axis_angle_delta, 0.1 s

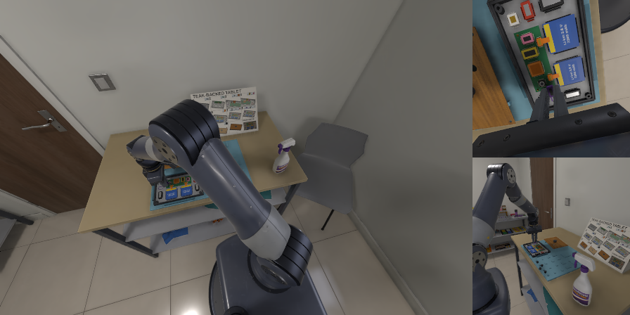R 451 348 49, 0 0 -100, -100 -2 0, 10. Base. Camera 15 136 675, 61 -16 -77, -25 -97 0

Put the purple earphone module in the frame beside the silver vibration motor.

position: -0.1 2.3 -0.2; rotation: 0.50 -0.08 -0.86 0.6; gripper: 0.7
base: 0.0 0.0 0.0
